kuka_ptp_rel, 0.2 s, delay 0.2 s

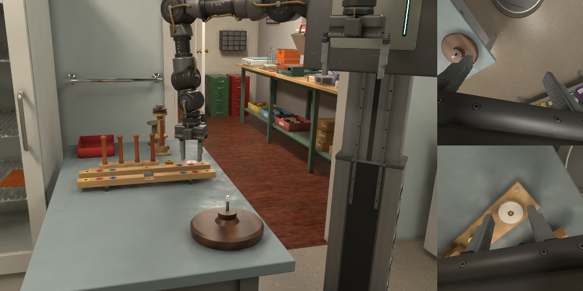R joints -5 93 -83 108 -2 -15 77, 81 -590 852, 0 0 -100, -25 97 0, 52. L joints 128 -3 -102 128 -56 22 -137, 317 -1 1215, 0 0 -100, 0 100 0, 110. Torso joints 894. Base. Camera 1266 197 1300, -84 -48 -27, -50 87 1

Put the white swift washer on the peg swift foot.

R: PTP_REL {A1 0.06, A2 -0.05, A3 0.07, A4 -0.07, A5 -0.13, A6 0.04, A7 0.03}
L: PTP_REL {A1 0.01, A2 -0.09, A3 0.02, A4 -0.10, A5 -0.01, A6 0.05, A7 0.00}
